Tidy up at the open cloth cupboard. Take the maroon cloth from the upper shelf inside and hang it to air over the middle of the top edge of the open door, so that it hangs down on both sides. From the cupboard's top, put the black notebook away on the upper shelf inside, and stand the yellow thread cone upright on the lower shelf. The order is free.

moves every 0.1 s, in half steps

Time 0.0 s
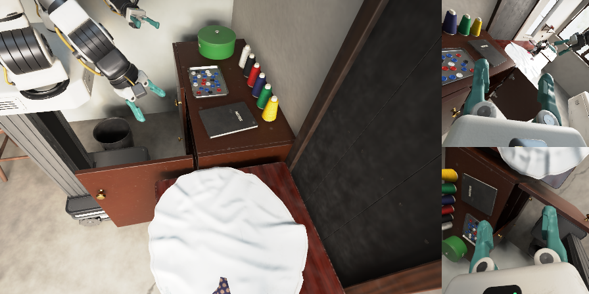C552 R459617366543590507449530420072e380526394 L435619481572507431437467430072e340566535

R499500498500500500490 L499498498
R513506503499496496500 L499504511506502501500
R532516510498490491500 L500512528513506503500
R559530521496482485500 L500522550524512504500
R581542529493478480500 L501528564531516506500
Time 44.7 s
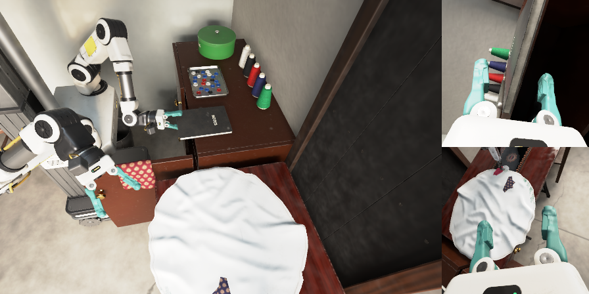C552 R452628303561559446433501426072e359647326 L472681416600500496500600500072e405619464

L514498501
L501496502500500500500
hold
hold
L498498501500500500460
L498498501500500500460
L498498501500500500460
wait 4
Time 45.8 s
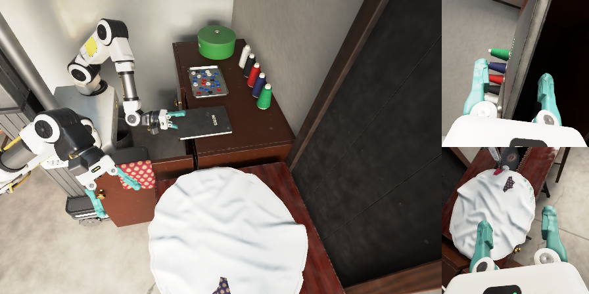C552 R452628303561559446433501426072e359647326 L474680416600500496500600500072e405619465

hold
hold
L498500501500500500460
L498500501500500500467
hold
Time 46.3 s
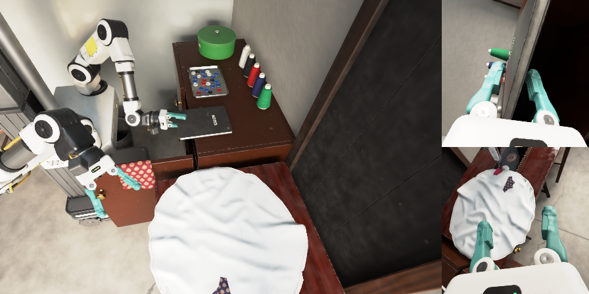C552 R452628303561559446433501426072e359647326 L474681416600500496500600500032e405620465

hold
hold
hold
hold
L493488498498500504500
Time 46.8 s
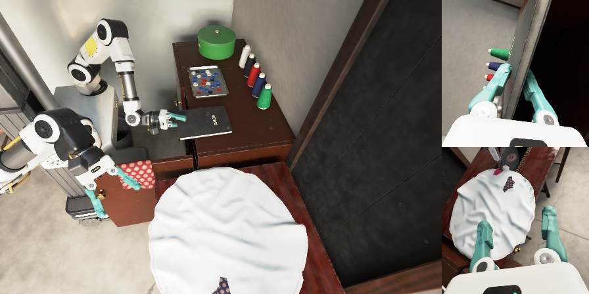C552 R452628303561559446433501426072e359647326 L474680415600500496500600500012e405620465

L485468489498496510500
L474440478497494515500
L463414468498490523500
L451406460496490527500
L437408453494490531500
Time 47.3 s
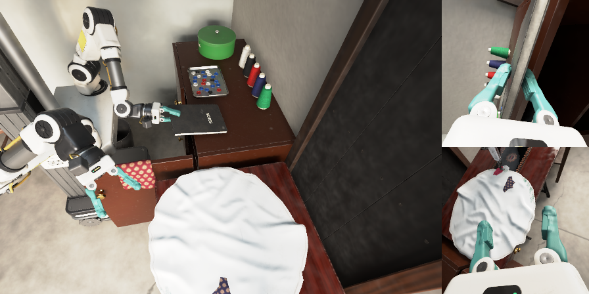C552 R452628303561559446433501426072e359647326 L469670411599513501487599499012e393610466

L421422449491494533500
L407436445491498536500
L400454446491502536500
L395472450491504536500
L415504467494502536500
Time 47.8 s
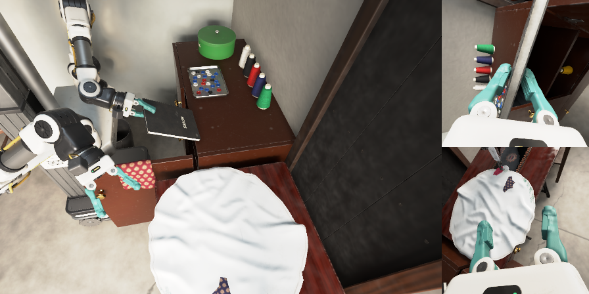C552 R452628303561559446433501426072e359647326 L446654397589545501455589492012e377602467

L447538492495498535500
L491568523502494530500
L531582547504492520500e548516507
L553590560506490513500
L560592559505492506500
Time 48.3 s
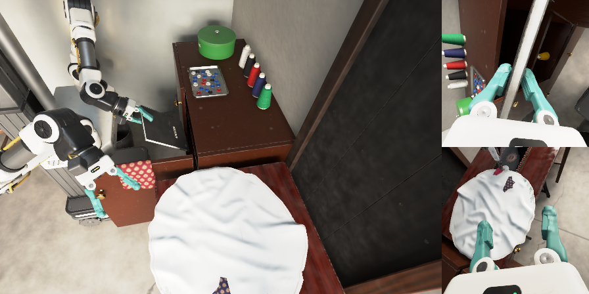C552 R452628303561559446433502426072e359647326 L443667400578563504438578490012e382604468

L557594556504494499500
L552596550505496491500
L548598545506498482500
L543602539505502475500
L541604533504504468500
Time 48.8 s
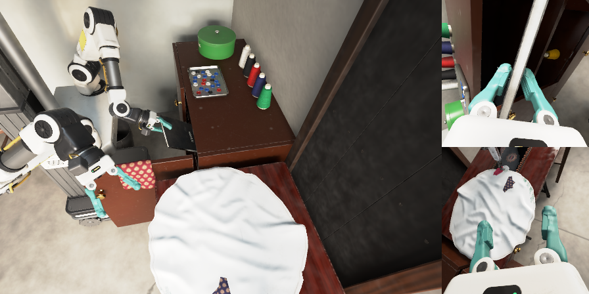C552 R452628303561559446433501426072e359647326 L456690412581558509442581491012e397613466

L536608530505506462500
L533608527505508459500
L532608526504508458500
L533606524502508456500
L533606524502508456500
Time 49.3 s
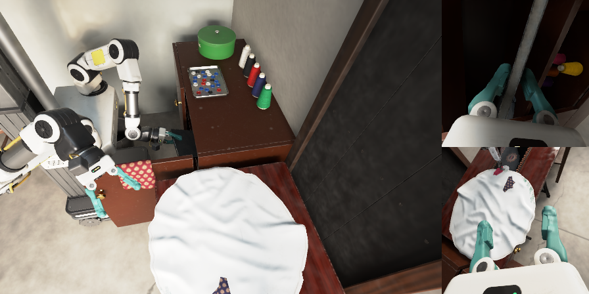C552 R452628303561559446433501426072e359647326 L467719419596528506472596496012e415636456

L534602521502510459500
L538590515503514463500
L538570508504514473500
L532552504503512482500
L521536503502506490500
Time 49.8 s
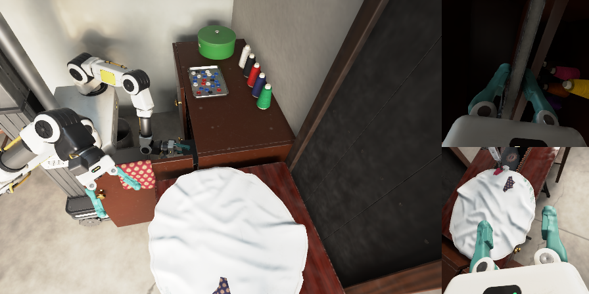C552 R452628303561559446433501426072e359647326 L475739422600502497498600499012e420663449

L513528503
L507520502
hold
L500502500
hold
hold
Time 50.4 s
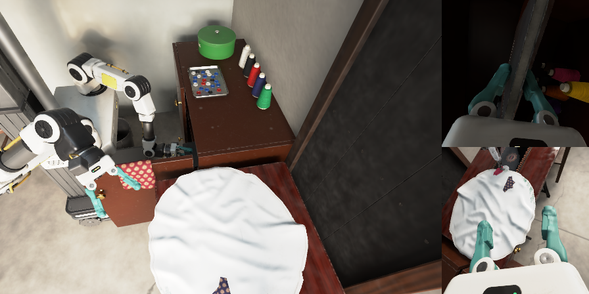C552 R452628303561559446433501426072e359647326 L477743422600500496500600500012e420668448

L498500501500500500540
L498500501500500500540
L498498501500500500540
L498498501498500501540
L498498501498500501540
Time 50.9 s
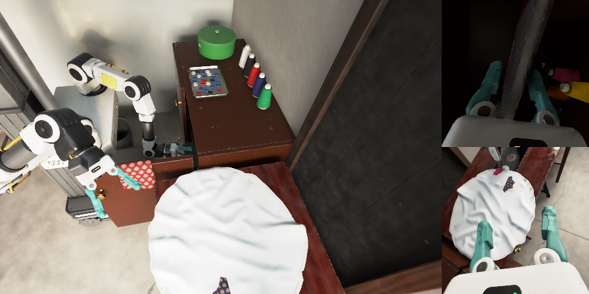C552 R452628303561559446433501426072e359647326 L477743422600500496500600500049e420668448

L500498500500500500536
hold
hold
hold
hold
L487498503501500504500
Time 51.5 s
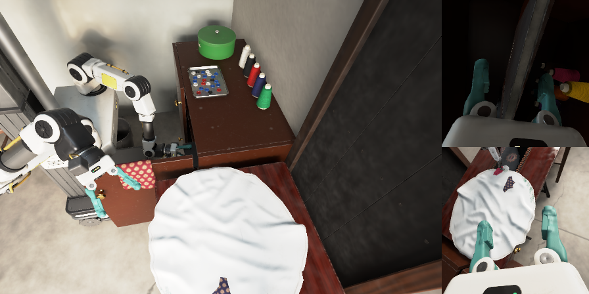C552 R452628303561559446433501426072e359647326 L477743422600500496500600500072e420668448

L464500504501500510500
L444498502500500518500
L433496498499500524500
L449484488500500531500
L479466475501500536500
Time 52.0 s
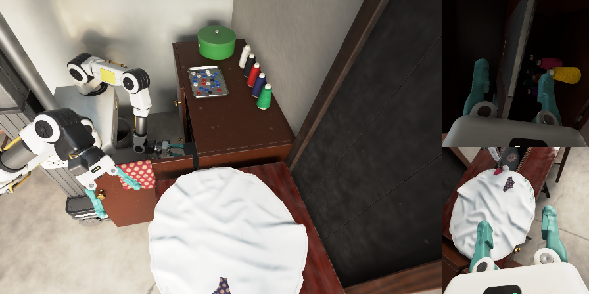C552 R452628303561559446433501426072e359647326 L466743422599515496485599501072e420660449

L509452467502500537500
L525448464501500536500
L536460475500500528500
L550474492500500518500
L562490508
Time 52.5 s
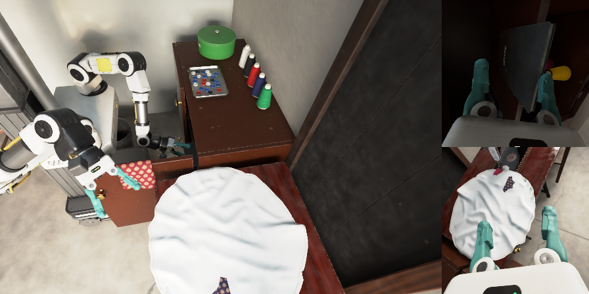C552 R452628303561559446433501426072e359647326 L474733416592540497460592502072e419644455

L567498517
L571498519500500503500
L568498519
L564498517500500503500
L557498515
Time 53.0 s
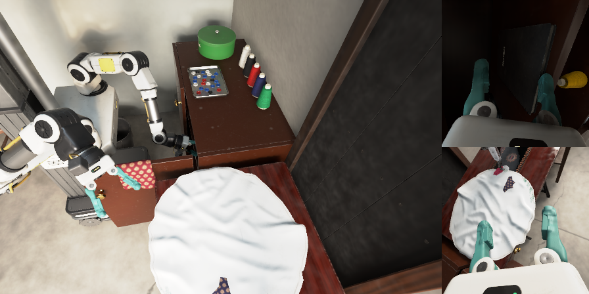C552 R452628303561559446433501426072e359647326 L488733419591542497458591502072e420646459

L530494511498502501500
L494486508494502502500
L454476504491500505500
L429466502487500506500
L413462502485500507500
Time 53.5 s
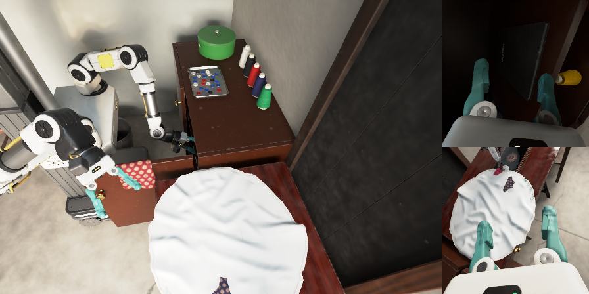C552 R452628303561559446433501426072e359647326 L486730421589545494455589497072e419641462

L406458503484500508500
L405458501484500508500
L412460504485498507500
L423466505487498506500
L440474503491498505500
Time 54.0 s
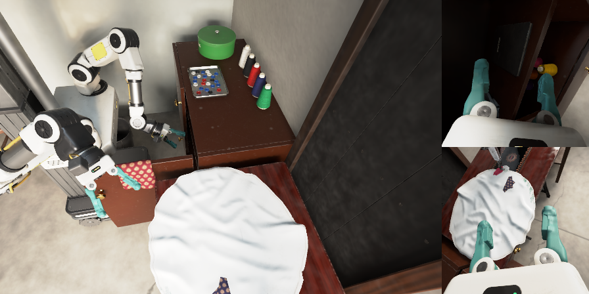C552 R452628303561559446433501426072e359647326 L464720422586549488450585485072e413628467

L462482501494500502500
hold
L493496501498500501500
hold
hold
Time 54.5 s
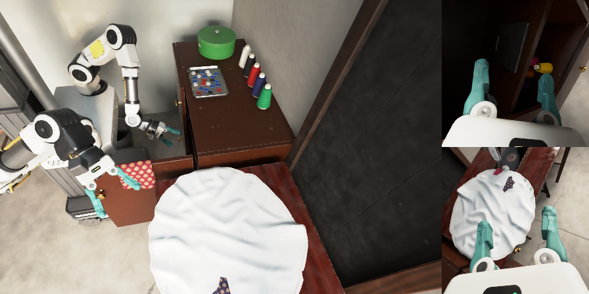C552 R452628303561559446433501426072e359647326 L460718422586550487448584484072e410625468

hold
hold
hold
hold
hold
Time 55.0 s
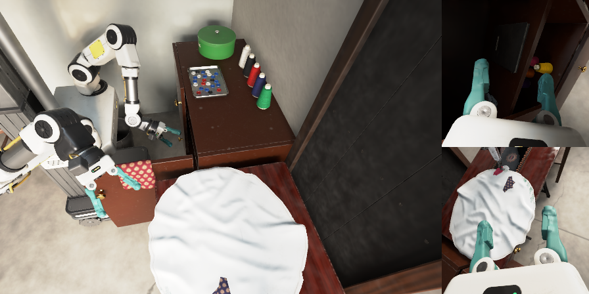C552 R452628303561559446433501426072e359647326 L460718421586550487448584484072e410625468

hold
hold
hold
hold
hold
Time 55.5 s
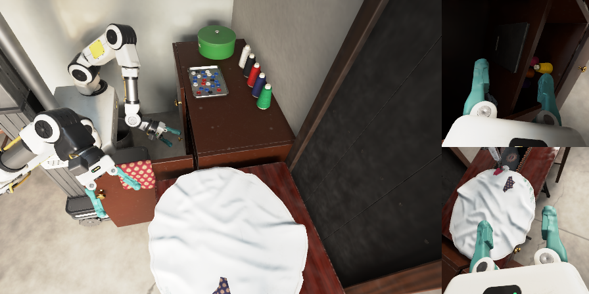C552 R452628303561559446433501426072e359647326 L460718421586550487448584484072e410625468

done
